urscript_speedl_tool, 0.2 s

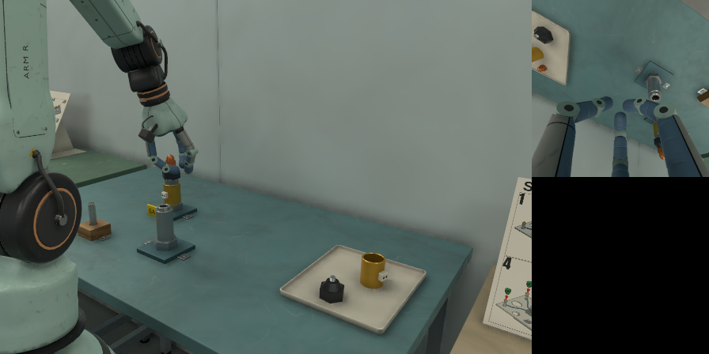R -176 261 899, 24 95 19, -77 7 63, 15, tips 0 -21 144, 11 6 143, -11 6 143. Base. Camera 1349, 0 30 95, 100 -1 0

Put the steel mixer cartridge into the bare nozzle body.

speedl(in_tool([0.035, 0.267, 0.055, -0.38, 0.06, 0.58]), a=5)
rq_move(210)
set_thumb([0.000, -0.031, 0.013])
set_index([0.043, 0.023, 0.023])
set_middle([-0.043, 0.023, 0.023])
set_base([0.000, 0.000, 0.00])
